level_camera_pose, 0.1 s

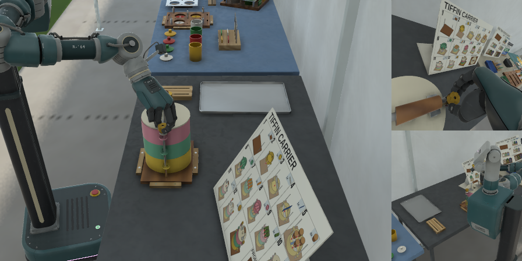R -98 669 974, 1 100 -3, 71 -3 -70, 18, tips 14 29 124, 23 62 125, 7 61 125, -10 43 56, -22 42 51. Base. Camera 867, -1 58 82, 100 1 0
R475667493501600497571497430018t500500500i500500500m500500500r500500500l500500500 B500500500

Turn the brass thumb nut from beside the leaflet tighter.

R475667494501600497571497429003t511532487i498486495m499483492r500499500
